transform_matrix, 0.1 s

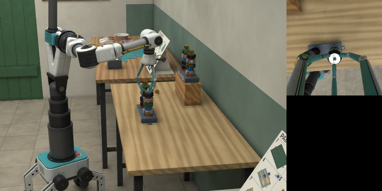R 300 -585 180, 0 0 -100, -88 -48 0, 38, tips 0 -23 198, 21 14 199, -24 14 200. Base. Camera -896 -2324 917, 52 78 -34, 83 -55 0
matrix: 0.479 -0.878 -0.002 0.300 -0.878 -0.479 0.001 -0.585 -0.002 0.001 -1.000 0.180; gripper: 0.038; thumb: 0.000 -0.023 0.198; index: 0.021 0.014 0.199; middle: -0.024 0.014 0.200
base: 0.000 0.000 0.000

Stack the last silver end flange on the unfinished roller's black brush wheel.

matrix: 0.478 -0.878 -0.002 0.307 -0.878 -0.478 0.001 -0.583 -0.002 0.002 -1.000 0.202; gripper: 0.052; thumb: 0.000 -0.033 0.199; index: 0.030 0.018 0.199; middle: -0.031 0.018 0.200
